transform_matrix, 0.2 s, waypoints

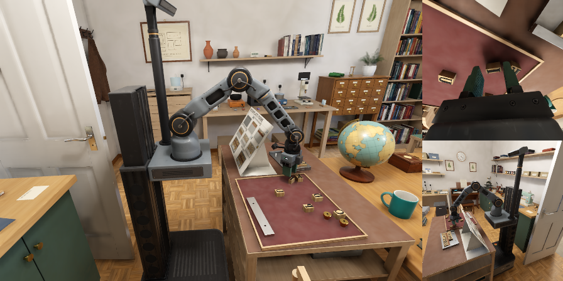R 547 -91 62, 0 -1 -100, 77 63 0, 40. Base. Camera 153 -907 574, 3 93 -38, 100 -5 -3
matrix: -0.634 0.773 0.004 0.547 0.773 0.634 -0.007 -0.091 -0.008 -0.001 -1.000 0.062; gripper: 0.040
base: 0.000 0.000 0.000

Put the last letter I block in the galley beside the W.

matrix: -0.634 0.773 0.004 0.547 0.773 0.634 -0.007 -0.090 -0.008 -0.001 -1.000 0.054
